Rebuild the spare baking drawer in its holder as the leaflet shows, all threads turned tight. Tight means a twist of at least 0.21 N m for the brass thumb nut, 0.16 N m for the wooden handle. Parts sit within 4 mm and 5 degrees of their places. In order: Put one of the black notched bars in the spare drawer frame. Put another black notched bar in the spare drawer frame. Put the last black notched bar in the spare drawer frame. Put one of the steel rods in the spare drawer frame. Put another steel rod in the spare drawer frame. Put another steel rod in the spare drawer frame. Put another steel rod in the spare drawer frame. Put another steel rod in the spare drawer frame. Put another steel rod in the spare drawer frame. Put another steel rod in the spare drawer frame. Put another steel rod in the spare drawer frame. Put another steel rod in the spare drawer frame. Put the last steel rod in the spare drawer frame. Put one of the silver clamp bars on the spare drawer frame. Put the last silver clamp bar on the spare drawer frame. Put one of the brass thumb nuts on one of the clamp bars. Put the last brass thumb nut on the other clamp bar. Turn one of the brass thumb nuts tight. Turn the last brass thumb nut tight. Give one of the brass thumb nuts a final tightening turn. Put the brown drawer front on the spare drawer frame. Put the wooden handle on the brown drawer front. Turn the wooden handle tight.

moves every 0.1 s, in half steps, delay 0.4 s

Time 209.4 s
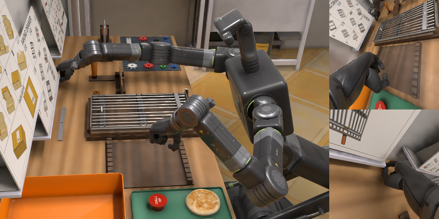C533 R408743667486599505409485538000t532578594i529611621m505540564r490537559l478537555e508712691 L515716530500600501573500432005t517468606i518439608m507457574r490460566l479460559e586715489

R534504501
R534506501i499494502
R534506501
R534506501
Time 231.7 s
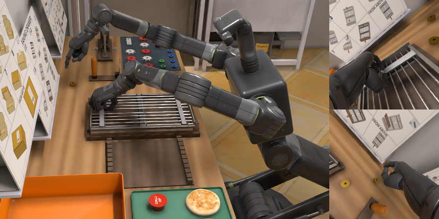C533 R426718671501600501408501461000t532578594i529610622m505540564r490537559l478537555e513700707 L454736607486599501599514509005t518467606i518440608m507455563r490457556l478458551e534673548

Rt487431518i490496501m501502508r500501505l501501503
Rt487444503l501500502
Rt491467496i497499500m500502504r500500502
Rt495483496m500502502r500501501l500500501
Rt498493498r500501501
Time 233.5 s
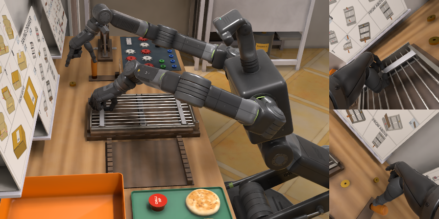C533 R426718671501600501408501461072t515488623i515606624m506544574r491540566l478539560e513700707 L454736607486599501599514509005t518467606i518440608m507455563r490457556l478458551e534673548

Li500498500m500502507l500501503
Li500498500m500501507r500501503
R502500499t500508502i500492502 L503494498r500500502l500500502
R493510498500508500500t500514502i500486502 L509476493i499498501r500500502
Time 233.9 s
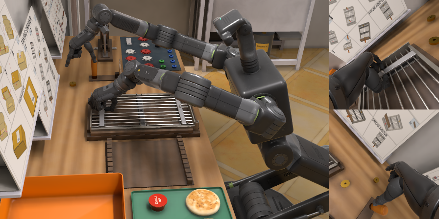C533 R426718671501600501408501461072t515488623i515606624m506544574r491540566l478539560e513700707 L454736607486599501599514509010t518471607i518437608m507455563r490457556l478458551e534673548

R482524496500516500500t500517501i500484501 L516454485500504500500
R472536494500524503500i500488500 L531450465500510500500m500500502r500501503l500500502
R467544493500530503500t500510500i500489500 L545460444499516498500m499500503r500502503
R471550495500528503500t500512500i500488500 L558468425499522496500r500501503e551492409
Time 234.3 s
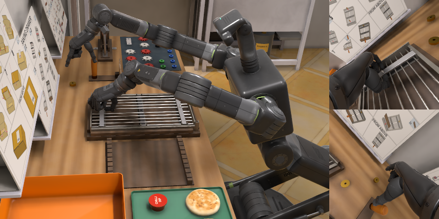C533 R425718671501600501408501461070t515489623i515604624m506544574r491540566l478539560e513700707 L454736607486599501599514509010t518471607i518436607m507456570r490458560l478460554e534673548

R478550494500522503500t500513500i500488500 L565472414498526494500m500500502r500500502l501500502e562498401
R486546498500514500500t500505500i500497500 L570474408498528494500i500501499r500500502e567512397
R496540498500506500500t500498500i500499500 L570474408498530497500m500500501e573524398
R500522497t500502500i500498500 L568474409498528497500r500500501l500501501e576528408
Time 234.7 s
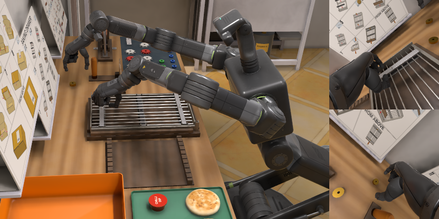C533 R420725671500600500403500476044t516506624i515586625m506544574r491540566l478539560e512703704 L460727601486599501599514503011t518471607i517434608m507456572r490460563l478460557e540670539

L568474409498528494500
R503496500 L570472410498528494500
Rt500504499i500495499 L568474409498528494500
Rt500501500i500499500 L570474408498530494500
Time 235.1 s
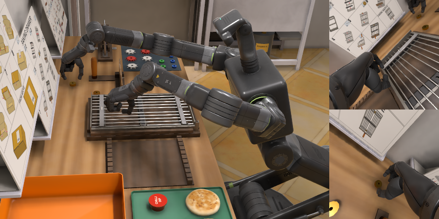C533 R416735670500600500401500487030t516515625i515577626m506544574r491540566l478539560e511707701 L474722583489599502598511483011t518471607i517435608m506456574r490460566l479460558e555671517

L570474408497530492500
Rt499499500 L568474409495528494500
L567472410496528495500e554554468
Ri500501500 L566474413498528494500e544552476
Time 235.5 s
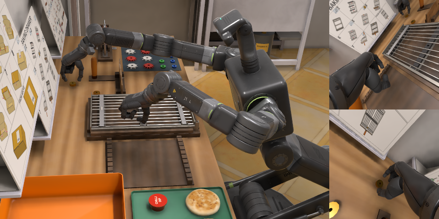C533 R416736670500600500401500487025t516519624i515574625m506544574r491540566l478539560e511708702 L488717564493600502593508464011t518471607i517435608m506456574r490460566l478461559e572680501

L563476415498526494500
L553480431498522494500
L539482452496516495500
L520490477498508497500
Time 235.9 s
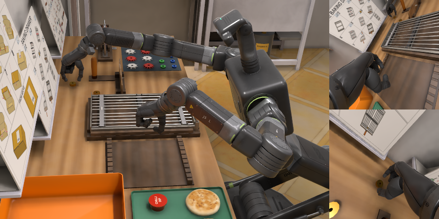C533 R416736670500600500401500487025t515519624i515574625m506544574r491540566l478539560e511708702 L503712545496600501584504446011t518471607i517435608m506456574r490460566l478461559e586692492

hold
hold
hold
hold
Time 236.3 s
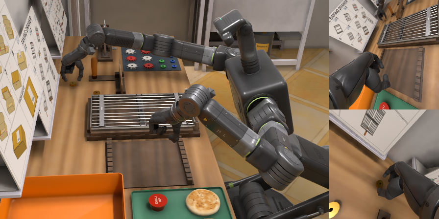C533 R416736669500600500401500487025t515519624i515575625m506544574r491540566l478539560e511708702 L514708530499600501574501433011t518471607i517435608m506456574r490460566l478461559e594698489

hold
hold
R502498503 L501496504
R502498506 L499496506
